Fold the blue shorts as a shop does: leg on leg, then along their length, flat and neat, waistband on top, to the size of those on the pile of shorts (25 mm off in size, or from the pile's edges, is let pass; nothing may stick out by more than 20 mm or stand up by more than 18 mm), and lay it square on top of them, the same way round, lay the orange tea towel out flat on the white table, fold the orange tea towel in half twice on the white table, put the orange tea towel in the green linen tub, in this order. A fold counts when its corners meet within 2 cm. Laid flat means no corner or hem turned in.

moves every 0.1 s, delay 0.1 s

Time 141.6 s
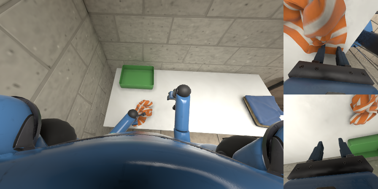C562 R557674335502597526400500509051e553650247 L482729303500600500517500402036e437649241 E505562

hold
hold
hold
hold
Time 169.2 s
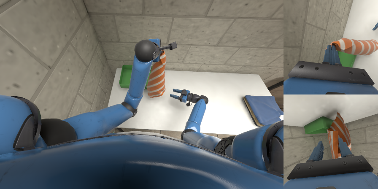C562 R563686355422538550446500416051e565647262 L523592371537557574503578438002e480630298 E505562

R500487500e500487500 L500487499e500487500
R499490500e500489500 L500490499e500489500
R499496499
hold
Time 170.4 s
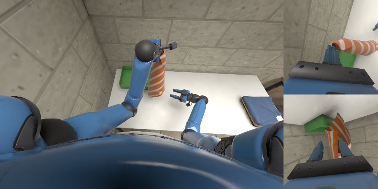C562 R563686355422538549446500416051e566647261 L523592371537557573504578438002e481630298 E505562

B491477500
B490474500
B488470500
B487466500
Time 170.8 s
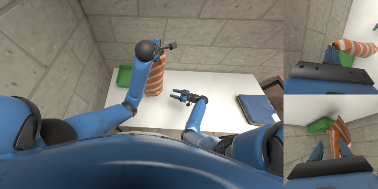C562 R563686355422538549446500416051e565647261 L523592371537557574503578438002e480630298 E505562

L500499499 B486463500
B485461500
B483458500
B483456500
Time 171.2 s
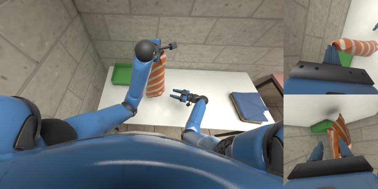C562 R563686355422538549446500416051e566647261 L523592371537557573503578438002e480630298 E505562

B483455500
B482455500
B482454500
B482454500
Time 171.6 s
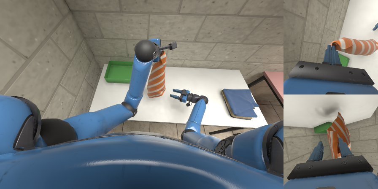C562 R563686355422538549446500416051e565647261 L523592371537557574503578438002e479630298 E505562

B482454500
B482455499
B483457499
B484459500
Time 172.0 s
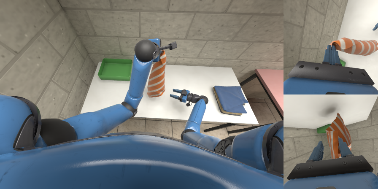C562 R563686355422538550446500416051e565647261 L523592371537557574503578438002e480630298 E505562

B485460500
B486463500
B487467500
B488470500
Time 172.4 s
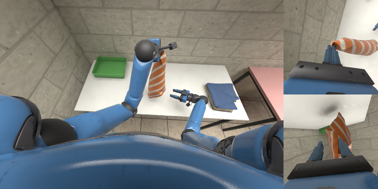C562 R563686355422538550446500416051e565647262 L523592371537557574503578438002e479630299 E505562

B489473500
B491478500
B493482500
B495486500
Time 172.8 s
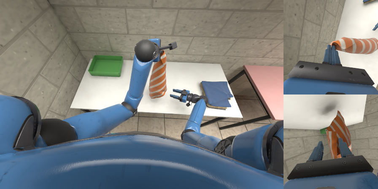C562 R563686356422538550446500416051e564647262 L523592371536557574503578438002e479630299 E505562

B497491500
R499500501 B498496500
hold
hold
